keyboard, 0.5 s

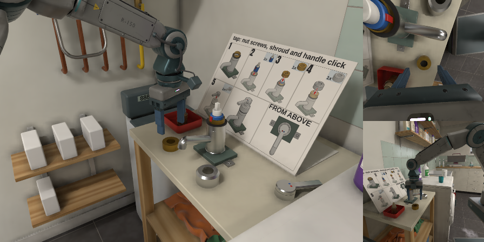R -32 376 681, 0 100 1, -64 1 -77, 72. Base. Camera 1235, 0 47 88, 100 1 0

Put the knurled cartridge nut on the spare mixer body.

> a3 f21 q1
